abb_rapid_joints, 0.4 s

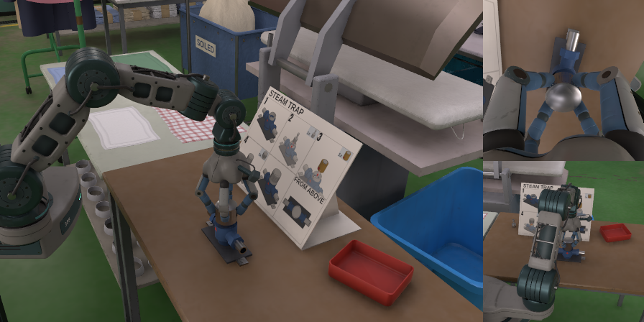R joints 63 -81 34 83 0 63 -157, 562 -10 106, 0 0 -100, -100 9 0, 47, tips 0 -32 156, 32 0 157, 0 34 157, -34 0 157. Torso joints 560. Base. Camera 566 -1010 799, 3 87 -49, 100 -2 2
MoveAbsJ [62.9,-81.0,34.4,83.1,0.2,62.6,-156.8], vmax, fine, tool0;
g_MoveTo 46.7;
Set_thumb [0.0,-32.1,156.4];
Set_index [32.0,0.0,156.9];
Set_middle [0.0,33.6,157.2];
Set_ring [-33.8,0.0,156.6];
Set_torso [560.1];
Set_base [0.0,0.0,0.0];

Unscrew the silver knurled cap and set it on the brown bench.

MoveAbsJ [62.9,-81.1,34.2,83.5,0.4,62.3,-167.9], vmax, fine, tool0;
g_MoveTo 32.0;
Set_thumb [0.0,-7.3,144.9];
Set_index [-4.0,0.0,137.2];
Set_middle [0.0,-4.5,136.5];
Set_ring [2.1,0.0,138.1];
